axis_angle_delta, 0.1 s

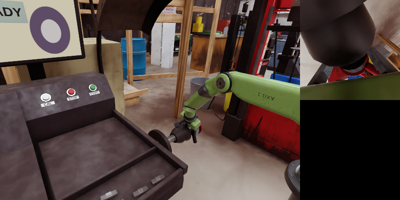R 569 -231 674, 26 -45 -85, 96 6 26, 83. Camera 36 456 1243, 74 -53 -42, -58 -82 2

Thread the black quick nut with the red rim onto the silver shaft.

position: -0.1 2.4 0.2; rotation: -0.95 -0.17 0.25 0.4; gripper: 6.6
